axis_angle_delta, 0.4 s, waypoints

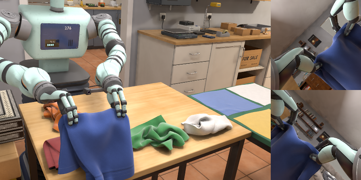R 806 -139 978, 72 13 -68, 67 13 73, 2, tips 18 34 103, 18 50 106, 4 47 105. L 809 -2 970, 71 -13 -69, -68 14 -72, 0, tips 21 -38 102, 17 -50 106, 3 -45 104. Base. Camera 1381 -321 1311, -78 50 -37, 52 85 6

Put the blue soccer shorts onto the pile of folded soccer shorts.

right position: -2.3 0.1 -2.2; rotation: -0.11 0.99 -0.02 3.5; gripper: 0.0; thumb: -0.1 2.6 -1.3; index: -0.1 -2.1 -1.0; middle: 0.1 -0.8 -0.4
left position: -2.5 0.1 -2.1; rotation: 0.11 0.99 0.00 3.2; thumb: -0.3 -2.3 -1.3; index: -0.1 2.2 -1.0; middle: 0.1 0.6 -0.3
base: 0.0 0.0 0.0
